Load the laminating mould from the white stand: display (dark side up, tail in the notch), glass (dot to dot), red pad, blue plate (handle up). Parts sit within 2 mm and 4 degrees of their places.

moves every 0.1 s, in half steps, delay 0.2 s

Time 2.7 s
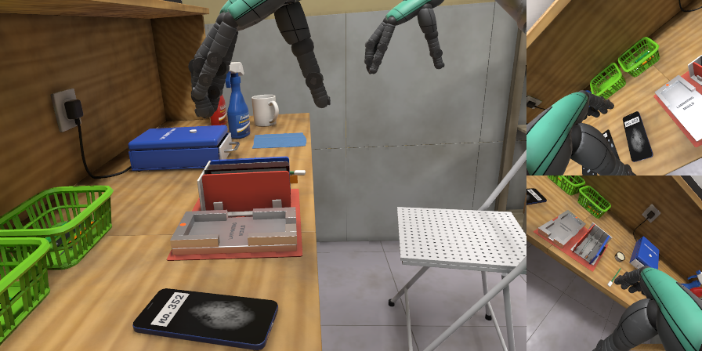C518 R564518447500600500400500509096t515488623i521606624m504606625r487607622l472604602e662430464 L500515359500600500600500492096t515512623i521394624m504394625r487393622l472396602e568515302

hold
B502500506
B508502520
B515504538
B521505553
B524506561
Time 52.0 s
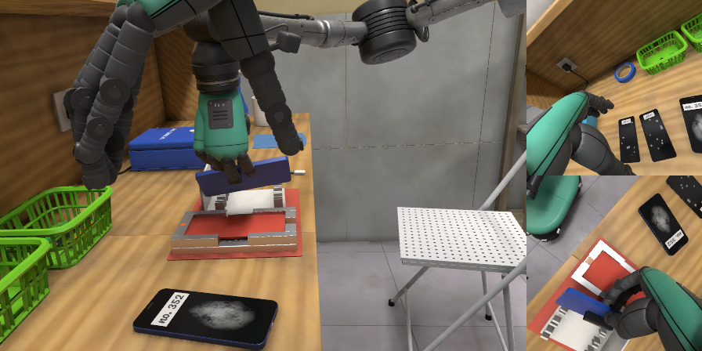C518 R488549406504573568498568427002t515538624i527554624m507556625r490543556l478542551e551503438 L490515316500600500598500519096t515512623i521394624m504394625r487393622l472396602e571515279

R491524451535500498500
R490522456531498499500
R492518467522498500500
R493512476514498500500
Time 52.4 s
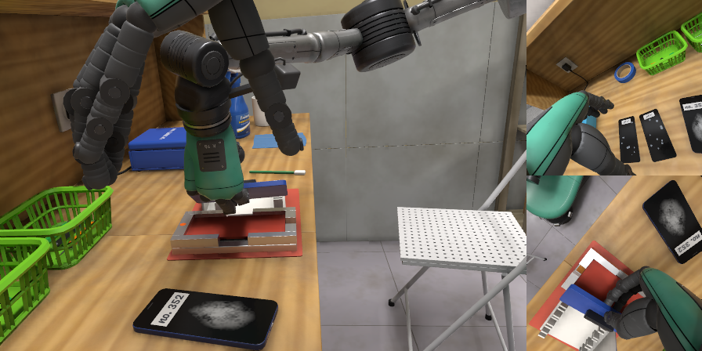C518 R486553395505553584499585447002t515539624i525555625m506556625r490543556l478542551e545503420 L490515316500600500598500519096t515512623i521394624m504394625r487393622l472396602e571515279

R497506488
hold
R500498500
hold
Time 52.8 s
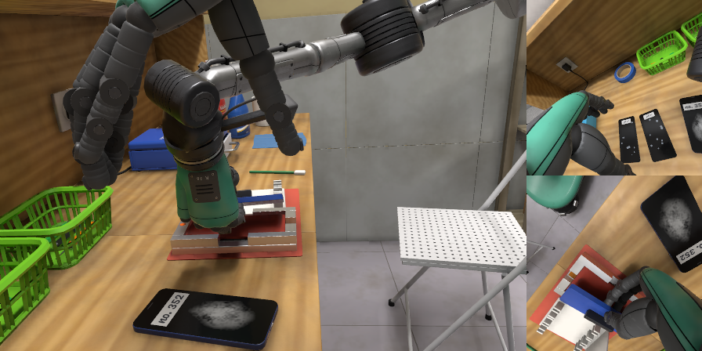C518 R485556390504543590500590457002t515539624i525555625m506555625r490543556l478542551e543503408 L490515316500600500598500519096t515512623i521394624m504394625r487393622l472396602e571515279

R500498500501500502500
R500502500501502504500
R501506502497504507500
R503508501496506508500
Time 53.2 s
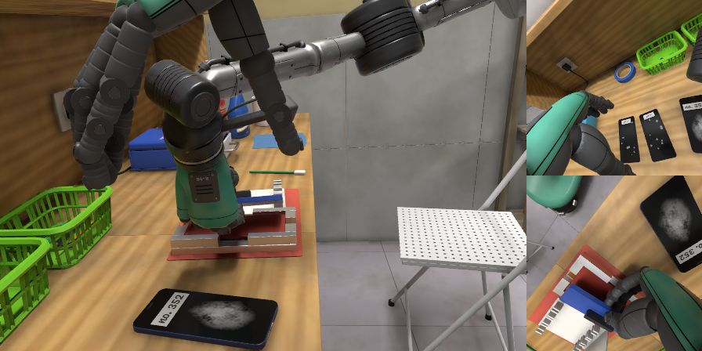C518 R484556390504543590499590457002t515539624i525555625m506555625r490543556l478542551e543503408 L490515316500600500598500519096t515512623i521394624m504394625r487393622l472396602e571515279

R501508502497504507500
R502508499498502504500
R502508499
R502506499
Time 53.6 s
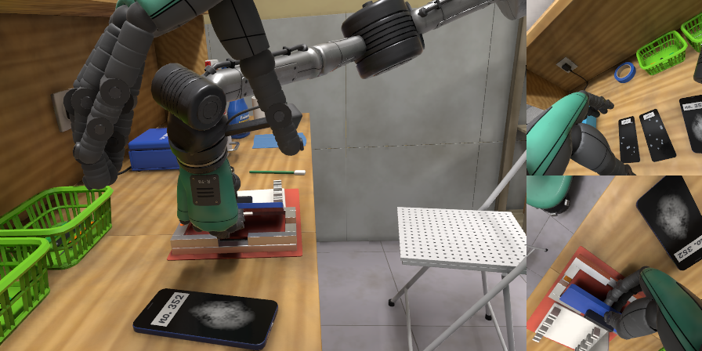C518 R484558390504545589493589455002t515539624i525555625m506555625r490543556l478542551e544504411 L490515316500600500598500519096t515512623i521394624m504394625r487393622l472396602e571515279

R503502501
R503502501501500497500
R500502500501500494500i495479489
R498500501
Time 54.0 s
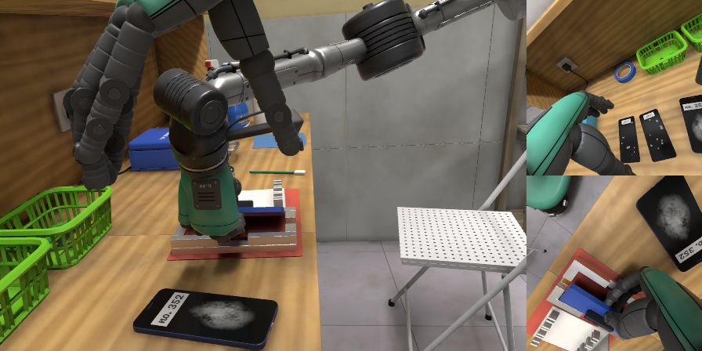C518 R485559390505546589493589454002t515539624i525555625m506555625r490543556l478542551e544505411 L490515316500600500598500519096t515512623i521394624m504394625r487393622l472396602e571515279

R499498506
R501500504500500500500i497480490
R501502502
hold
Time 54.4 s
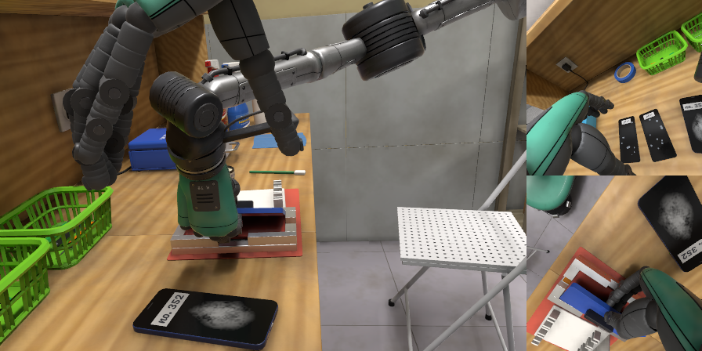C518 R484560391506545589495589455002t515539624i521555625m506555625r490543556l478542551e544505410 L490515315500600500598500519096t515512623i521394624m504394625r487393622l472396602e571515279

hold
Ri493479489
R501498502
Rt504529486i495484493m499486493
R502500499498496497500t502511497i499494498m500495498
R501500497495494496500t500499500i501500500m499500500e497492502
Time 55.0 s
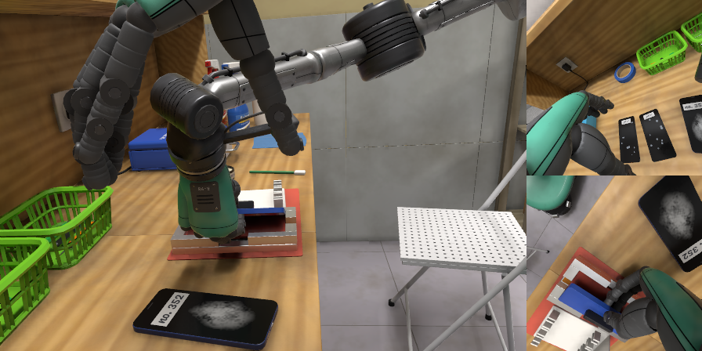C518 R484560391506546589495589455002t516538624i525555625m506555625r490543556l478542551e544505410 L490515316500600500598500519096t515512623i521394624m504394625r487393622l472396602e571515279

R501498497493496497500t500499500i500501500m499501500
R500494500492498498500t500499499i500502499m499502499
R501496497490498499500t500498499i500502499m500502499
R500496493488500501500t499495500i500505500m500505500r500499501l500499501
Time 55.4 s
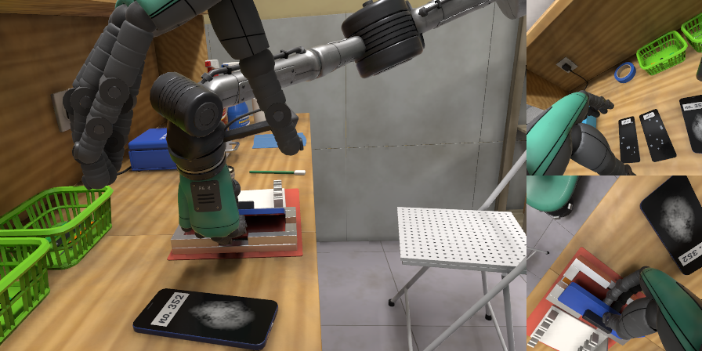C518 R484560390504548588498588452006t517536624i526557625m506557626r490543556l478542551e544504411 L490515316500600500598500519096t515512623i521394624m504394625r487393622l472396602e571515279

R500500493484500501500i500505500m500506500r500499502
R499502496481500501500i498505500m500505500r500498506l501498505
R500508500481500501500m500503500r500499504l501499504
R501510502481500501500t499499500i497501500r500499506l501498504
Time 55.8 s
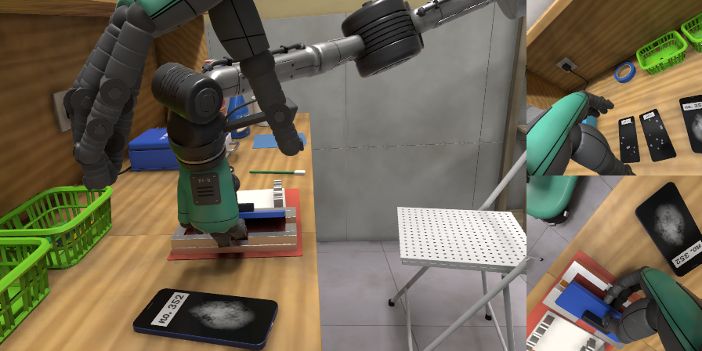C518 R484561389504556583499583444016t516532624i526563625m506562625r490542557l478541551e544504414 L490515316500600500598500519096t515512623i521394624m504394625r487393622l472396602e571515279

R501512502484500501500i498499500r500499505l501498503
R499510503487500502500i500498500m500498499
R501508502488500501500m500497499l500500502
R502506499488500501500i501498500m500497500r500500501
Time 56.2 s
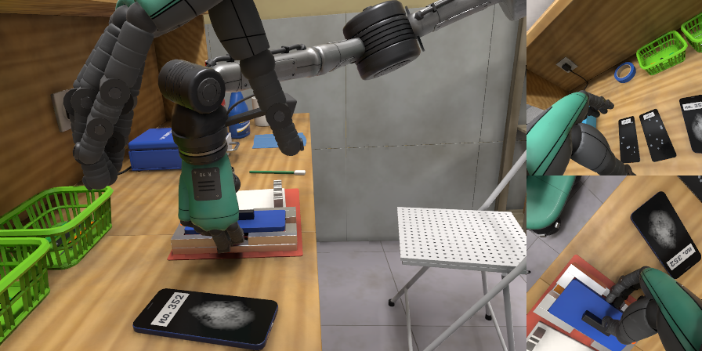C518 R484563389503566575499575434020t515531624i523565625m507567626r490541563l479538557e546506419 L490515316500600500598500519096t515512623i521394624m504394625r487393622l472396602e571515279

R501504494490500499500
R501500494491500501500l500501501
R502486492
R501470487
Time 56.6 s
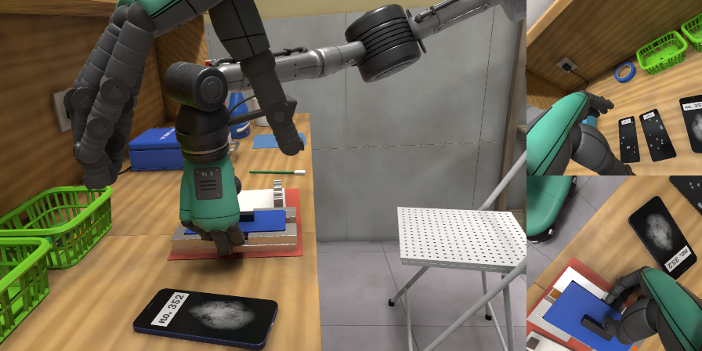C518 R484565389503572570498570428018t515531624i524563625m506563625r490540565l479538559e547507421 L490515316500600500598500519096t515512623i521394624m504394625r487393622l472396602e571515279

R501452473
R505444461
R506442455
R508446454
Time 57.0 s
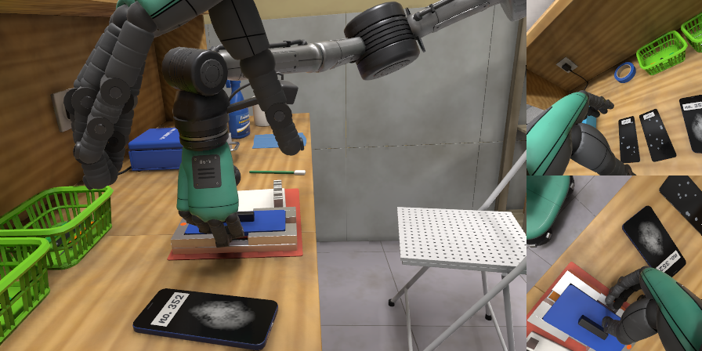C518 R484559385502574568498568426017t515530624i524563625m506563625r490540566l478539559e546506421 L490515316500600500598500519096t515512623i521394624m504394625r487393622l472396602e571515279

R506456462
R505470472
R503484486
R501494494
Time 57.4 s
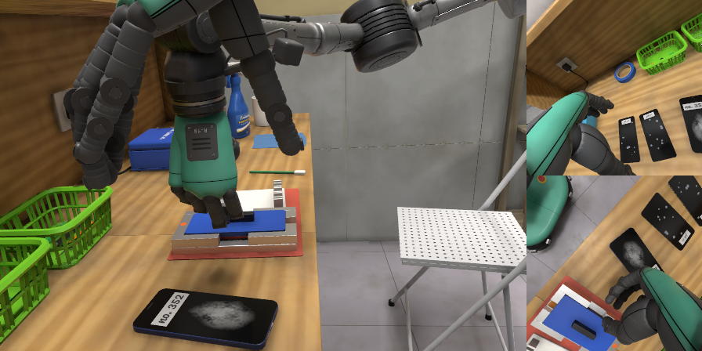C518 R486548376502574568498568426017t515530624i524563625m506563625r490540566l478539559e544502416 L490515316500600500598500519096t515512623i521394624m504394625r487393622l472396602e571515279

hold
hold
hold
hold
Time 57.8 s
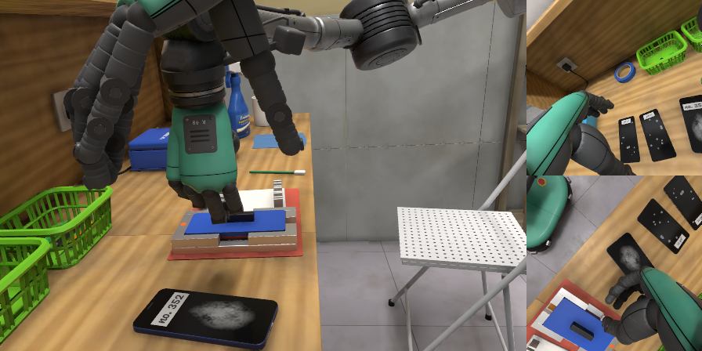C518 R486546374502574568498568426017t515530624i524563625m506563625r490540566l478539559e543502415 L490515316500600500598500519096t515512623i521394624m504394625r487393622l472396602e571515279

hold
hold
hold
hold
